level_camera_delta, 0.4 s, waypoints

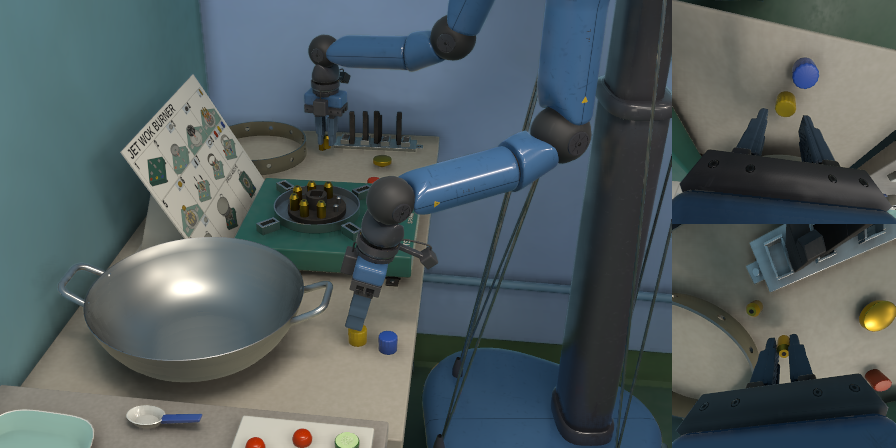R -38 812 1873, 0 100 0, 94 0 -34, 18. L 20 807 1130, -24 97 4, -16 0 -99, 45. Base. Camera 866, -1 49 87, 100 2 0

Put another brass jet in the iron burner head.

R507446368500508500482 L500500499500500500500 B500500500
